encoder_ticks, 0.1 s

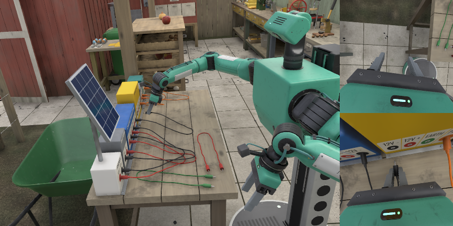R joints 82 70 -86 100 70 -67 41, 642 -464 907, 41 -6 -91, -13 -99 0, 14. L joints 129 105 -108 135 90 -87 17, 397 448 1034, 41 -10 -91, -25 -97 0, 66. Torso joints 585. Base. Camera 647 1037 1610, -8 -90 -44, -99 12 -8
2977,2846,1064,3187,2847,1287,2520,14,3517,3239,825,3582,3074,1057,2247,66,585,0,0,2048

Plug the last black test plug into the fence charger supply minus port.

2990,2837,1047,3169,2853,1298,2510,0,3516,3239,825,3583,3073,1057,2246,66,585,0,0,2048
